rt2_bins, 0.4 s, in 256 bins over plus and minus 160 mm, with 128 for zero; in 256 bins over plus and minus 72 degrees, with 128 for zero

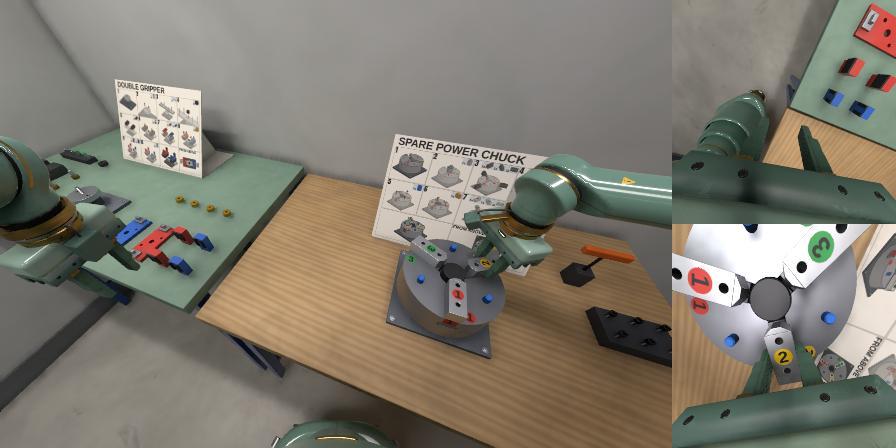R 428 -319 126, 1 0 -100, 98 18 1, 32. L 348 376 196, -1 0 -100, 99 -17 -1, 42. Base. Camera 153 1 536, 69 1 -72, 1 -100 0

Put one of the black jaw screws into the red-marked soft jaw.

0 128 128 127 128 128 128 159 128 128 128 128 128 128 159 128 128 128
